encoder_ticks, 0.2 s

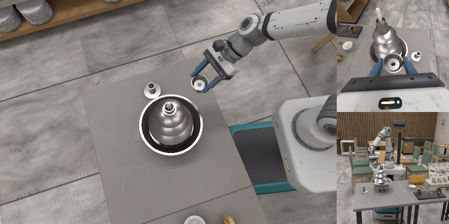R joints 42 5 131 69 45 61, 474 -170 278, 67 30 -68, 42 -91 1, 55. Torso joints 489. Camera 590 171 999, 0 -33 -95, -99 11 -4
2522,2108,3543,2837,2565,2740,55,489

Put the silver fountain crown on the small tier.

2477,2061,3488,2766,2579,2890,48,489
